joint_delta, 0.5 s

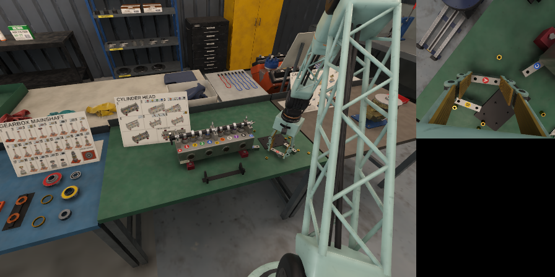R joints 33 51 108 0 22 24, 656 -406 834, 0 0 -100, 83 55 0, 80. Torso joints 186. Base. Head -16 43. Camera 59 187 1621, 70 -20 -68, -27 -96 0

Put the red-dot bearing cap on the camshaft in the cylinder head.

R491447506497548539490 B500500500
